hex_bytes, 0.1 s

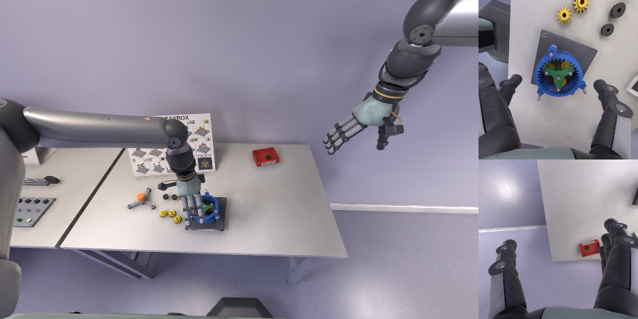R 337 349 384, 0 100 0, -100 0 2, 126, tips 0 -75 145, 23 74 147, 0 74 147, -23 74 147. L -170 598 352, 0 100 -2, -21 2 98, 111, tips 0 65 145, 23 -100 131, 0 -63 147, -23 -102 129. Base. Camera 745, 0 73 68, 100 0 0

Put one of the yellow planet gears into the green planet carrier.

8008008008008008000008008008008008008008008008008008008008827FE81780180087B3DB8007ED80680080080080082A806800800800800800800
